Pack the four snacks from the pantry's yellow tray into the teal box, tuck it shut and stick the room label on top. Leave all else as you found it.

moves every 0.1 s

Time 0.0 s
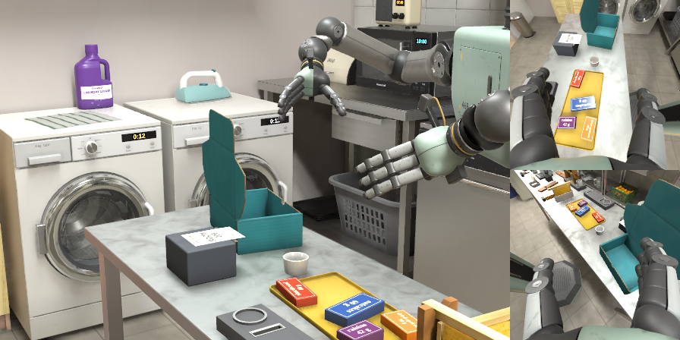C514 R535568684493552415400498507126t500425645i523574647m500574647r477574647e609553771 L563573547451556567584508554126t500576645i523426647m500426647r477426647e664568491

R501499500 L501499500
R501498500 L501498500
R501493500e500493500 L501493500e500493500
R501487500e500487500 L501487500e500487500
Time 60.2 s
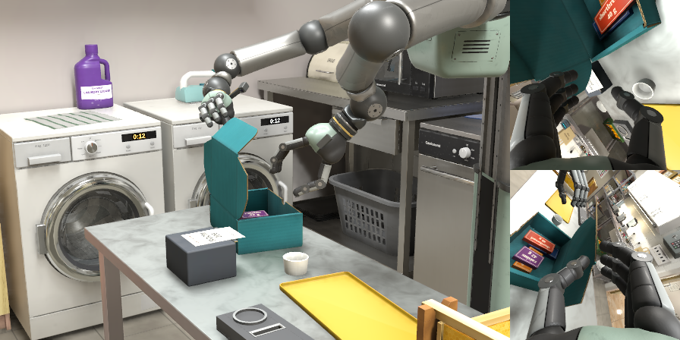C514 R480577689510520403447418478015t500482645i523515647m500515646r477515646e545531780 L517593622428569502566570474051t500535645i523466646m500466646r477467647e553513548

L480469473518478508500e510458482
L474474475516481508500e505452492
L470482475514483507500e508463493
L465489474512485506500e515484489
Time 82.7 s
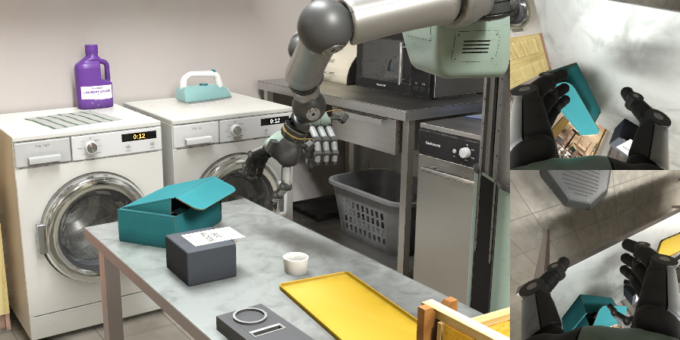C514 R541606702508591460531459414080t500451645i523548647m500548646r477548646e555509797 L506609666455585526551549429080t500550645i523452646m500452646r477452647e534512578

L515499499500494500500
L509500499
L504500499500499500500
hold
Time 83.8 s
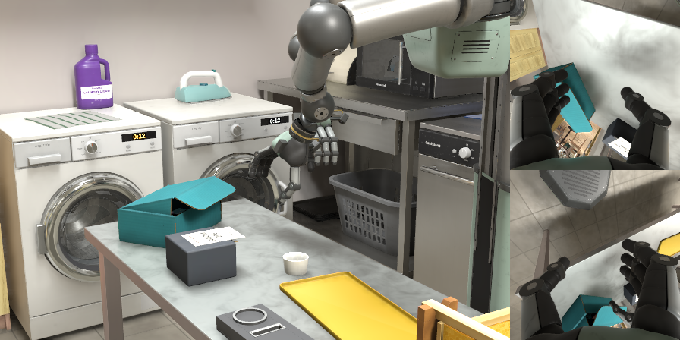C514 R541606702508591460531459414080t500451645i523548647m500548646r477548646e555510796 L509609665454586524555548432080t500550645i523452646m500452646r477452647e534514579

R496500495497504502500t500503500i500497500m500496500r500496500 L494490492501504499500
R490502489494509505500t500507500i500493500m500493500r500493500 L486479484502510497500
R485504485491512507500t500510500i500490500m500490500r500490500 L479470477503514496500e512468463
R482505482490514508500t500510500i500489500m500489500r500489500 L475465473504517496500
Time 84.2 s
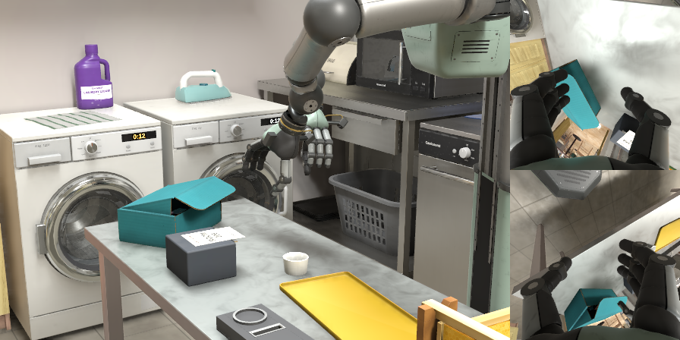C514 R537607698498588452524454415069t500456645i523542647m500542646r477542646e558512798 L503602660461587531547548426080t500550645i523452646m500452646r477452647e537506569

R480505482489515509500t500509500i500488500m500488500r500488500 L474464473504518495500
R480505482489515509500t500510500i500488500m500488500r500488500 L474464473504518495500
R480506483489516509500t500511500i500488500m500489500r500489500 L474464473504518495500
R480506482489516509500t500511500i500495500m500495500r500495500 L475466474503517495500
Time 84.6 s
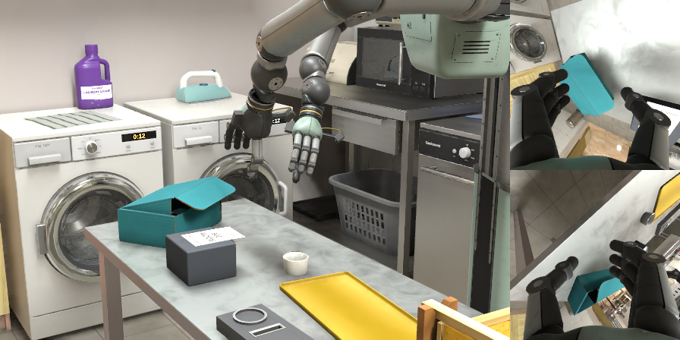C514 R527609690475578442511443419045t500466645i523529647m500529647r477529647e561519798 L492586648477586545529550419080t500550645i523452646m500452646r477452647e544495557

R481505481489515509500t500505500i500495500m500495500r500495500 L481473480503513496500e503483497
R481505481489515509500t500505500 L488481487502509497500
R480506481489516509500t500504499i500496499 L494489493501505499500
R481506482489515509500t500501500i500499500m500499500r500499500 L499497498
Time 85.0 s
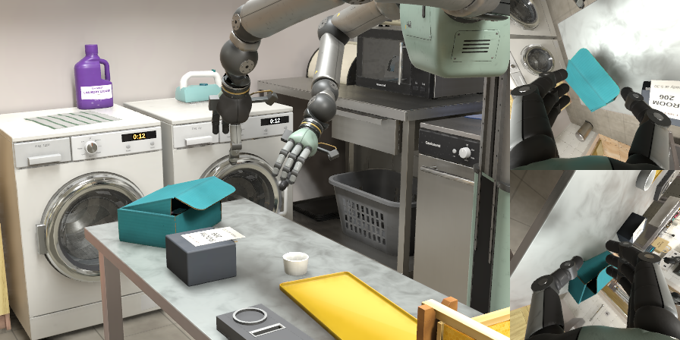C514 R518612682453564439501432427034t500473645i523524647m500524647r477524647e561530794 L486577642488586550518552417080t500550645i523452646m500452646r477452647e545489556

R481506481488515509500t500502500i500499500m500499500r500499500 L501500499500500500500
R480505481489516509500i500501500m500501500r500501500e495539472
R480506480489516510500t500501500m500501500r500501500
R480506480489516510500m500501500r500501500 L501499500
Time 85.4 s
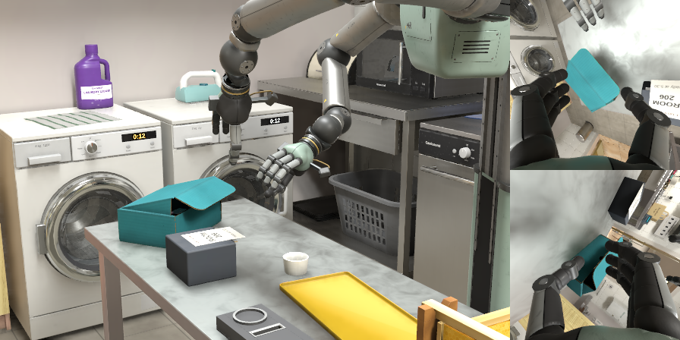C514 R508615674432547443496420440032t500474645i523524646m500524647r477524647e560546783 L486578642488586550518552416080t500550645i523452646m500452646r477452647e545489556

R480506480489516509500
R480506479489516509500m500499500r500499500
R480505479489516509500
R480505480489515509500
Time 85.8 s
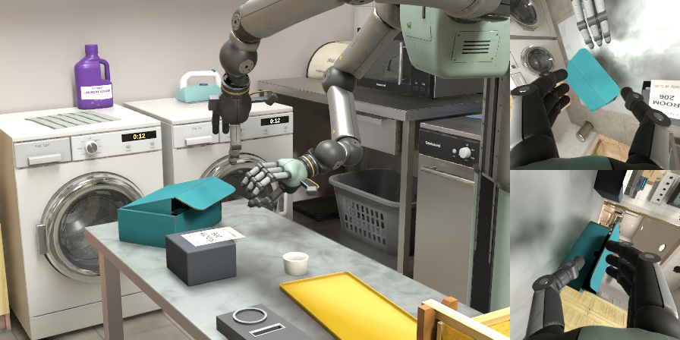C514 R498617666415528455494411455032t500474645i523524646m500524647r477524647e562563764 L486578642488586550519552416080t500550645i523452646m500452646r477452647e545489556

R480506480489515509500e507530444
R479505481490515508500
R476499485493511506500
R473494490496507504500
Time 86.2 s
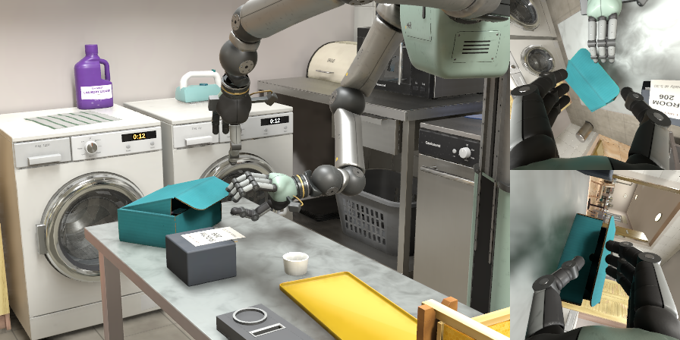C514 R488619658405513470497405469032t500474645i523524646m500524647r477524647e565574743 L486578642488585550519552417080t500550645i523452646m500452646r477452647e545489556

R474491495498503502500
R477491498
R480492500
R482491500e488493498
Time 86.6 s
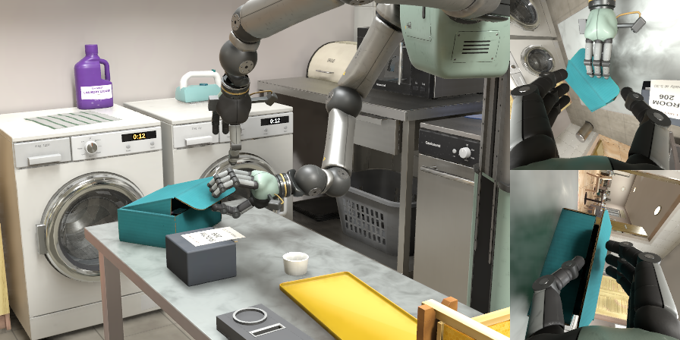C514 R477615657404510473498404471032t500474645i523524646m500524647r477524647e562573739 L486578642488586550519552417080t500550645i523452646m500452646r477452647e545489556

R490494500e491495499
R497498500500500500500
R501500501
hold
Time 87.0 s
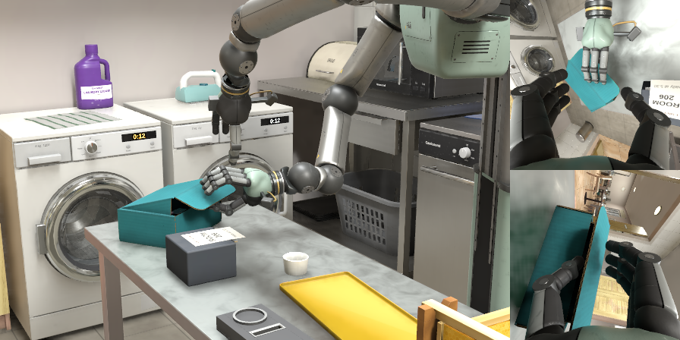C514 R474614657404511473498404471032t500474645i523524646m500524647r477524647e560571739 L486578642488585550519552417080t500550645i523452646m500452646r477452647e545489556

hold
hold
R501499501 L501499501
R501499502 L501499502
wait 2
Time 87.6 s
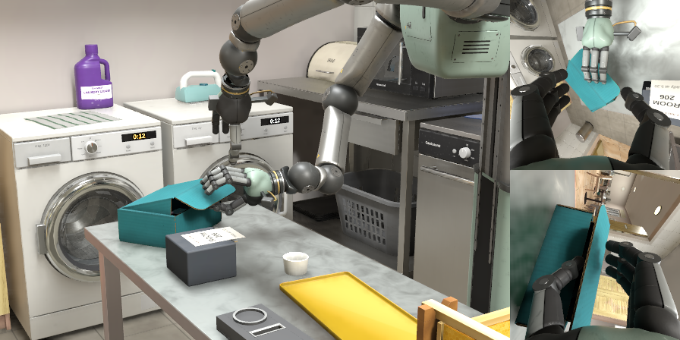C514 R474614657404511473498404471032t500474645i523524646m500524647r477524647e560571739 L486578642488585550519552417080t500550645i523452646m500452646r477452647e545489556

hold
R502498501499500499500t500503500i500497500m500497500r500497500
R502498501498501498500t500505500i500495500m500495500r500495500
hold
